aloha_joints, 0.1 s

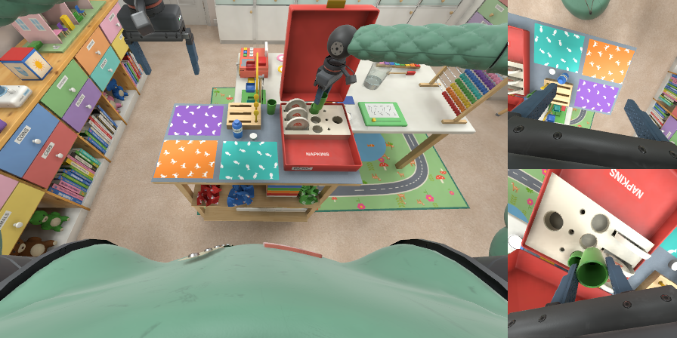R joints 92 51 -106 106 87 -75 10, 756 -269 921, 0 1 -100, -70 71 0, 43. L joints 92 56 -78 130 -81 100 -105, 578 202 1163, 0 0 -100, 0 100 0, 110. Torso joints 716. Base. Head 0 60. Camera 129 -1 1457, 49 0 -87, 0 -100 0
[1.604, 0.969, -1.357, 2.267, -1.411, 1.740, -1.829, 1.00, 1.599, 0.895, -1.855, 1.845, 1.511, -1.301, 0.178, 0.39, 0.716, 0.000, 0.000, 0.000, 0.000, 1.051]

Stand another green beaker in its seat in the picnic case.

[1.604, 0.969, -1.356, 2.265, -1.410, 1.741, -1.830, 1.00, 1.584, 0.904, -1.878, 1.833, 1.496, -1.272, 0.162, 0.37, 0.715, 0.000, 0.000, 0.000, 0.000, 1.051]
